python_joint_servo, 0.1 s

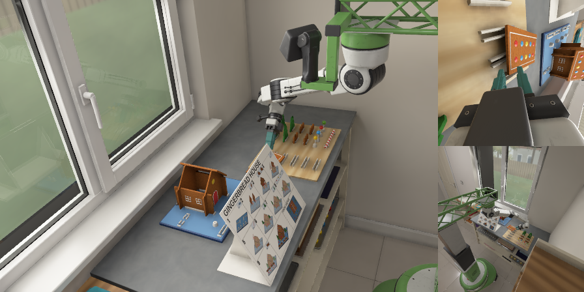R joints 16 69 111 41 -72 -101 115, 758 -224 58, -3 70 -72, -2 72 70, 27. Torso joints 604. Base. Camera 130 1259 1052, 45 -73 -52, -88 -46 -11
arm.servo_j([0.280, 1.198, 1.932, 0.707, -1.255, -1.761, 2.000])
arm.gripper.move(0.027)
torso.move(0.604)
base.move(0.000, 0.000, 0.000)

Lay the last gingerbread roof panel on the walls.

arm.servo_j([0.258, 1.181, 1.939, 0.713, -1.240, -1.742, 1.997])
